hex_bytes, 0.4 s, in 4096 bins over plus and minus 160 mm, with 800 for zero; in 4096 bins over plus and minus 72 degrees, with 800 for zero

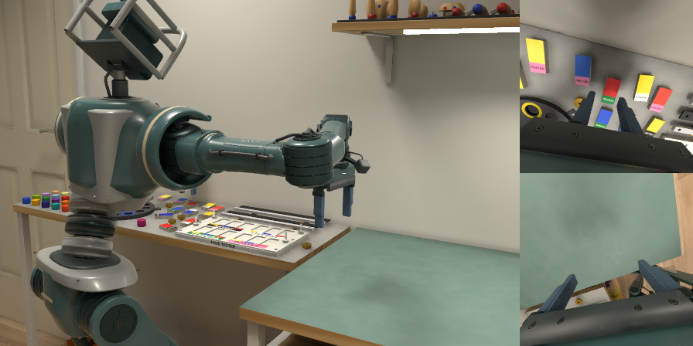R 176 351 1258, 1 100 0, -64 0 -77, 110. L -257 453 1954, 0 100 0, 86 0 -51, 40. Base. Camera 514, 0 19 98, 100 -1 0

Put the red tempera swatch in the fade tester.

8008008008008008000007F685D8738077FF81CA1F800800800
